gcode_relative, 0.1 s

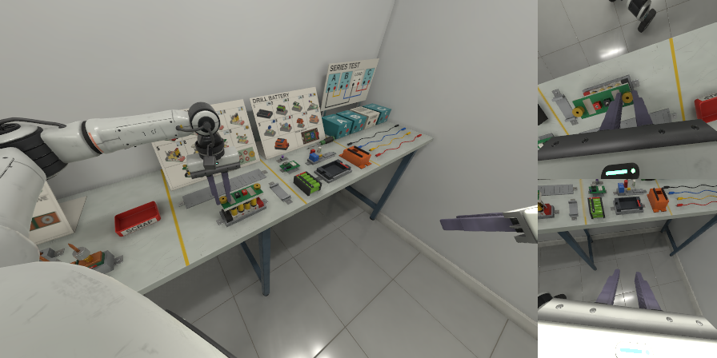R 557 -226 183, 45 36 -82, 63 -77 0, 36. L 434 350 102, 0 0 -100, -76 65 0, 23. Base. Head 27 40. Camera 146 39 516, 68 35 -64, 46 -89 0

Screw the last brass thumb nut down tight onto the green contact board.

T2 G91 G1 X0.0 Y0.0 Z0.0 A0.0 B0.0 C-11.9 S0.0
